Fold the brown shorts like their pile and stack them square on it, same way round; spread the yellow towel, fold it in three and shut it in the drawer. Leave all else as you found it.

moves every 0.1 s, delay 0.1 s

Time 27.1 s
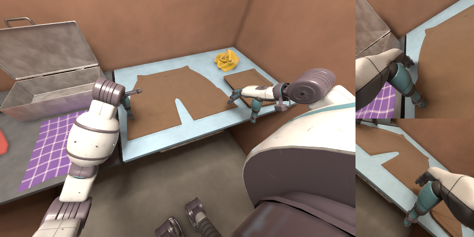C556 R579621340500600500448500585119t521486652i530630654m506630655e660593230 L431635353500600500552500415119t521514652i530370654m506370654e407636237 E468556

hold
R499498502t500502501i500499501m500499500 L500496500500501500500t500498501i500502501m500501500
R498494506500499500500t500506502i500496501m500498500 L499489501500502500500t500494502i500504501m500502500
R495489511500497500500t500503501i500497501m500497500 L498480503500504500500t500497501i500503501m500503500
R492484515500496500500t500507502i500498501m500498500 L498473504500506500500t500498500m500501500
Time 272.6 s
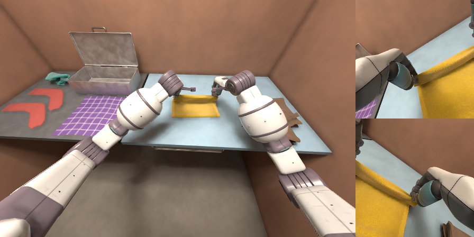C549 R560623400500597525497475597000t522557651i531567655m506560651e612627273 L499623399500597525500525403000t523447651i526428655m506433653e409620302 E503549

R501508487503500500500 L500509487502500500500
R501510487503500500500 L501510488502500500500
R501510488502500500500 L501509488502500500500
R501510488502500500500 L500511488502500501500
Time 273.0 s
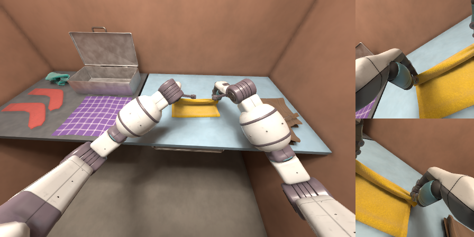C549 R560627395499596529497471596000t522557651i531567655m506560651e614631266 L499627394501596529501529404000t523447651i527428655m506432653e407624297 E503549

R501511488502500500500 L500511489503500501500e493505491
R500512489502500500500 L500511490
R500513490502500500500 L500512490502500500500
R501512491502500500500 L501512491502500500500t503469484
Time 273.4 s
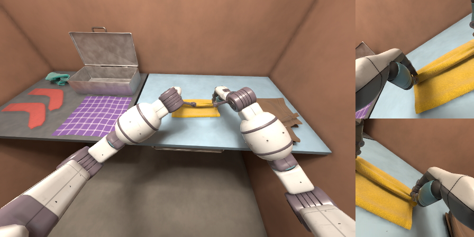C549 R560631390499595532497468595000t522557651i531567655m506560651e616634259 L499631390500595532500532405000t523447651i527428655m506432653e405627293 E503549

R501510492502500500500 L501511492502500500500
R501508494 L500508494
R500506496501500500500 L500506496501500500500
hold
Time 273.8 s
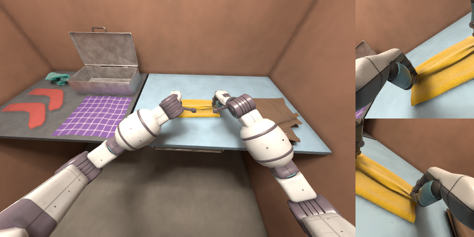C549 R560635387499594534497466594000t522557651i531567655m506560651e616636253 L499635387500594534500534406000t523447651i527428655m506432653e403630289 E503549

hold
hold
hold
R500501500499500500500t504529485 L500500499499500500500t503469485
R500500499498500500500t503521490i498480491m500497498 L500500499498500500500t501478490i502521491m501507496
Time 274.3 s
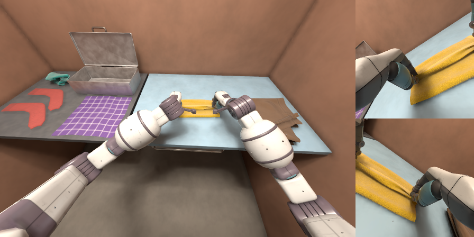C549 R560636387499594534497466594000t522557651i531567655m506560651e616636252 L499636387500594534500534406000t523447651i527428655m506432653e403630289 E503549

R501500499497500500500t501502499i499494497m500505502 L500500499498500500500t499495498i503509497m500500499
R501500499t500493502i499500499m500507503 L500500499498500500500t498507502i503502500m500497501
R500500498498500500500t499487503i499504500m500512503 L500500499497500500500t497512502i502497499m500493501
R500500498497500500500t500490502i499502500m500508502 L500500499497500500500t496510502i501500499m500495501
